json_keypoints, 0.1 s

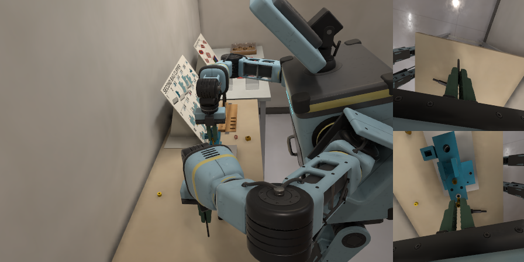R 384 -109 243, 0 0 -100, -100 0 0, 9. L 367 270 220, 0 0 -100, 100 -1 0, 5. Base. Camera 243 826 851, 18 -84 -52, -98 -15 -11
{"right": {"points": [384.1, -109.4, 363.5, 398.2, -109.4, 243.5, 369.6, -109.5, 243.5]}, "left": {"points": [367.4, 270.8, 340.3, 379.2, 270.4, 220.3, 354.7, 270.5, 220.4]}, "base": [0.0, 0.0, 0.000]}

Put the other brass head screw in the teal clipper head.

{"right": {"points": [382.5, -109.4, 359.5, 393.8, -109.5, 239.6, 373.8, -109.4, 239.4]}, "left": {"points": [367.5, 270.8, 340.2, 377.2, 270.4, 220.2, 356.9, 270.5, 220.3]}}
